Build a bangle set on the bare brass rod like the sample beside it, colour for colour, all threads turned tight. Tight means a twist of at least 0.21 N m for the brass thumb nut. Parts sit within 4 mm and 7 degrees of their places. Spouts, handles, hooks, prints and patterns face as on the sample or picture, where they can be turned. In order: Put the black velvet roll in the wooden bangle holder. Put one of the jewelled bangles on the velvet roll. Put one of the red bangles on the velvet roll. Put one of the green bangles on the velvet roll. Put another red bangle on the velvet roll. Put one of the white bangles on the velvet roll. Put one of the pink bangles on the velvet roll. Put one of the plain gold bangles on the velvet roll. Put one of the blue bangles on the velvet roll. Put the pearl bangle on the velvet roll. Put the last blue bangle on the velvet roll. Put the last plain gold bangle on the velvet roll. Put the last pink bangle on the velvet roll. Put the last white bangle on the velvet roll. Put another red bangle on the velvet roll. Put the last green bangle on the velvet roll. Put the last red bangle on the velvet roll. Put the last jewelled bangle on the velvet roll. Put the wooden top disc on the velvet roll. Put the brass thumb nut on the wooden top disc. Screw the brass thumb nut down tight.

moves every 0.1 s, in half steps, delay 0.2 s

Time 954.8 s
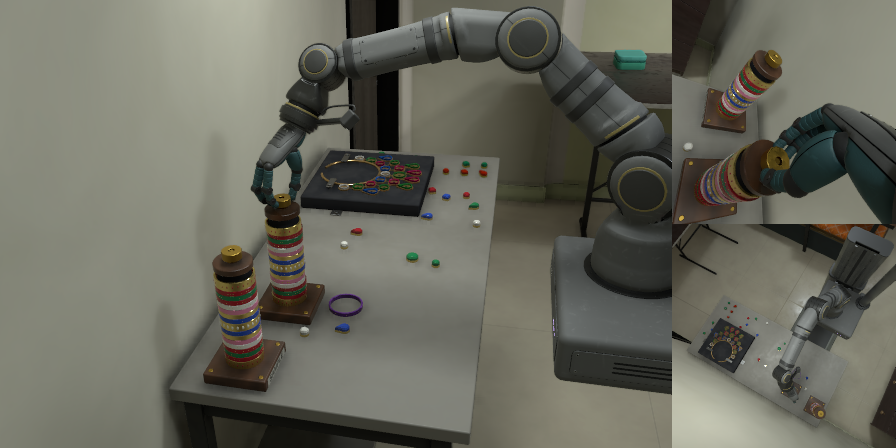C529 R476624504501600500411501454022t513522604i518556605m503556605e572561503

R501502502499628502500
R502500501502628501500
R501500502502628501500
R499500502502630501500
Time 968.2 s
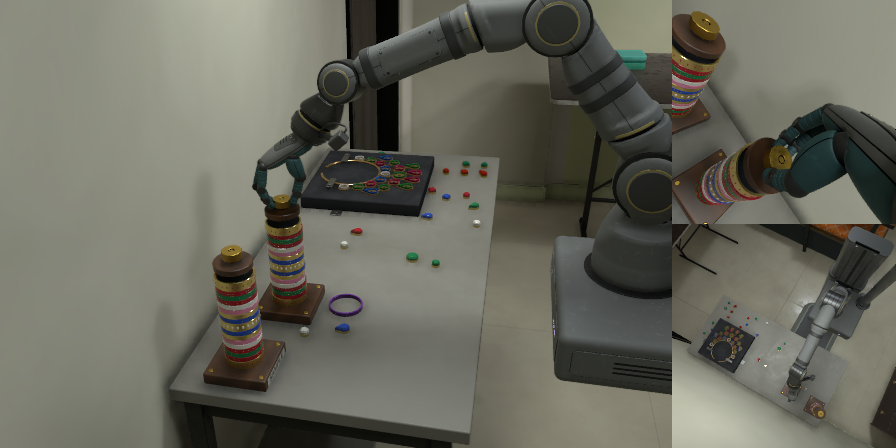C529 R476626504501600500401501515020t512523604i518556605m503557605e574554488

R497498503502620501500t506534483i498477490m501486494
R497498503502620501500i497478491
R499498504502616501500
R501498504502606501500
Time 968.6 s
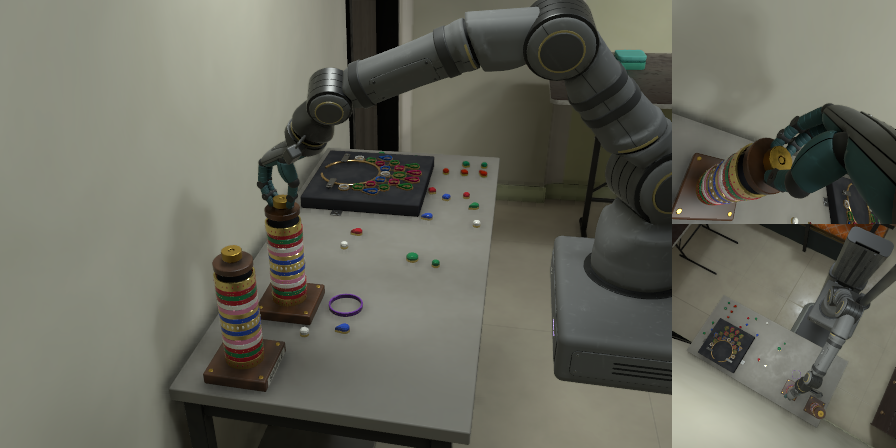C529 R475625504501600499435501576020t509523604i519554604m504557605e568558472

R503498505502592501500t510535482i499479491
R505498505502576501500
R507498506500556500500t514535483m500484494
R505498504498534499500
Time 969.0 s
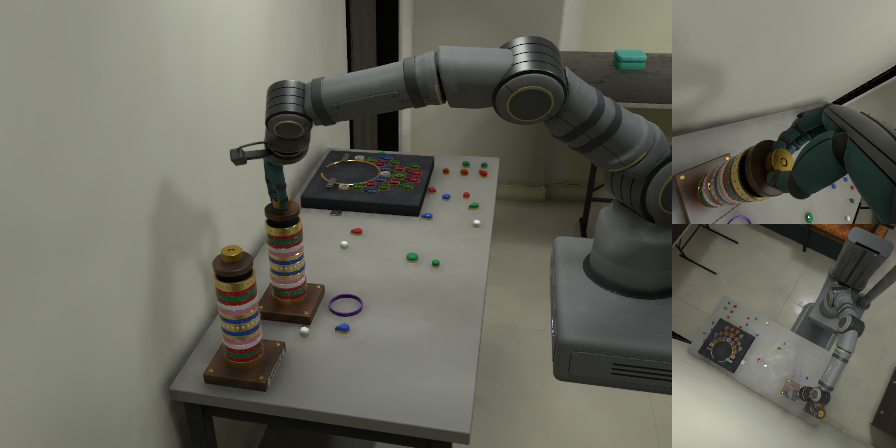C529 R474625504499600500487500599019t505524603i519553604m504558605e558571467

hold
Rt518534482m501483493
hold
Rt519535482
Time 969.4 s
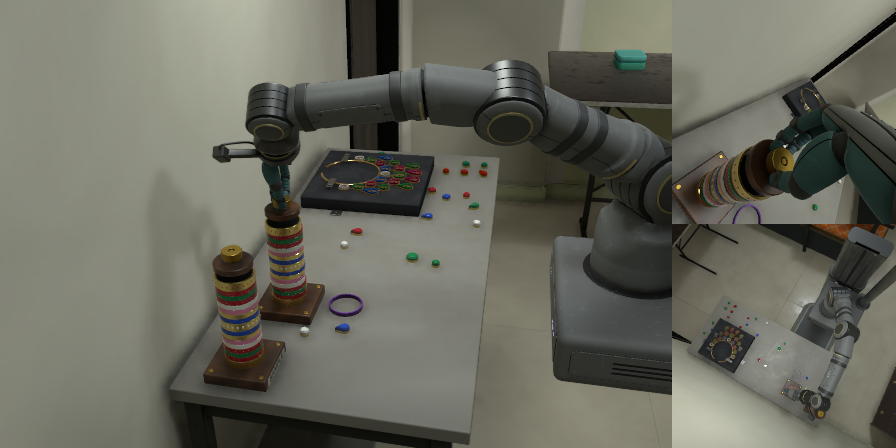C529 R474625504499600500501500600018t504524603i521552604m504558605e555575468

R505498505501490498500
R505498505501462498500t520535482i496481491
R505498505498442499500t513521493i497489496m500490497
R505498505498440499500t500503500i500499500m500499500
R505498505498456499500t496500499i501500500m501501500
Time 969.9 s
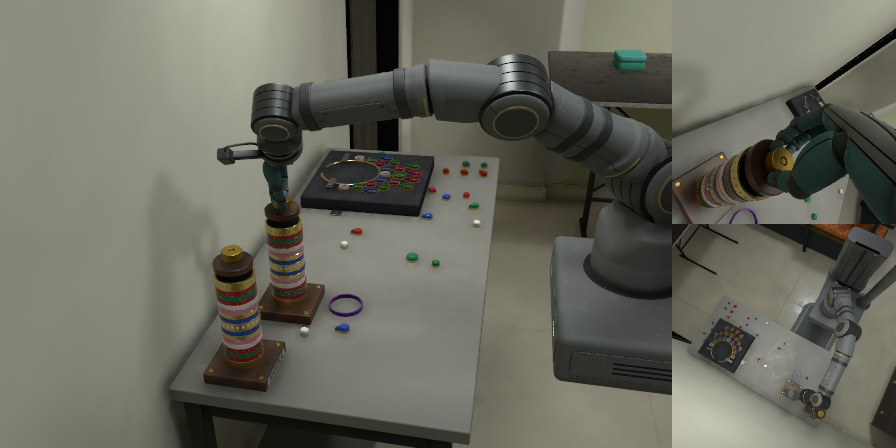C529 R474625504500600501483499599019t508523604i520553605m503558605e559570467

Rt495500499i501500500m501503500
R501492502t496500499i500501500m500503500
R502478501t498500499i500502499m500504500
R510456501t502493500i500509500m500508500
